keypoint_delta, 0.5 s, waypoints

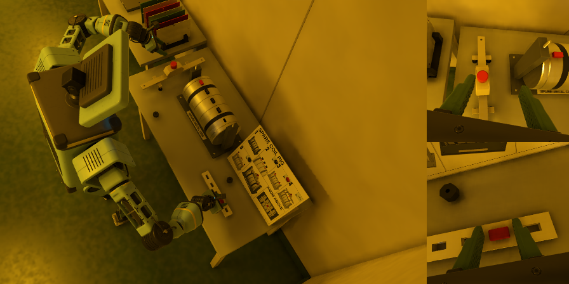R 213 1787 537, 57 76 32, 49 0 -87, 42. L -118 1497 1242, 61 77 20, 32 0 -95, 65. Base. Camera 1826, 8 90 43, 100 -9 0

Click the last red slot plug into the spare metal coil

R501502500497501499497501499 L500500500 B500500500
